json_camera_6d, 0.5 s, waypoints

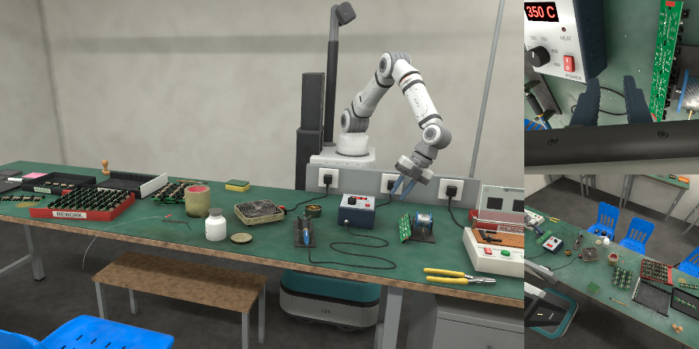R 462 66 1276, -44 84 33, 87 49 -9, 24. Base. Camera 569, 0 -95 -30
{"arm": {"position": [0.462, 0.066, 1.276], "rotation": [0.233, -0.244, 0.941, 0.868, 0.488, -0.088], "gripper": 0.024}, "base": [0.000, 0.000, 0.000]}

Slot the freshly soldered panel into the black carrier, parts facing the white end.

{"arm": {"position": [0.538, 0.111, 1.303], "rotation": [0.294, -0.280, 0.914, 0.729, 0.684, -0.024], "gripper": 0.024}, "base": [0.000, 0.000, 0.000]}
